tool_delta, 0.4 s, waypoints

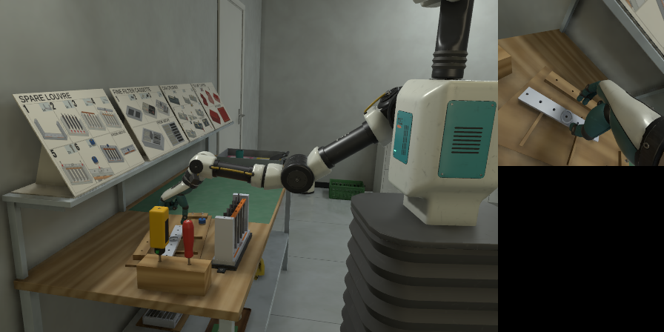R -241 482 1198, 0 100 0, -100 0 0, 48, tips 15 15 124, 24 78 125, 6 79 125, -10 40 66, -21 39 59. Base. Camera 580, 1 23 97, 100 -2 0

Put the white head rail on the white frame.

R499499566499500500499t500500500i500500500r500500499l500500500 B500500500
